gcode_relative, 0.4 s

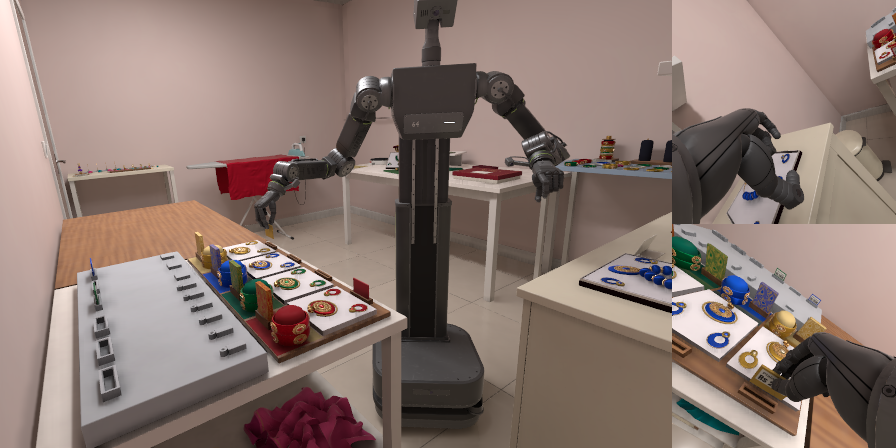R 269 -558 51, 17 7 -98, 64 -77 5, 0, tips 13 32 104, 20 44 106, 6 44 106, -9 36 47, -18 35 43. L 453 231 153, 37 -6 -93, -91 16 -37, 32, tips 13 -9 91, 13 -70 92, 6 -37 62, -8 -34 55, -18 -33 49. Base. Camera 1449 -198 378, -96 -11 -27, -10 99 -5

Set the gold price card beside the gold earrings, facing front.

T1 G91 G1 X-0.7 Y-0.5 Z-8.0
T2 G91 G1 X0.0 Y0.0 Z0.0 A0.0 B0.0 C0.0 S31.3
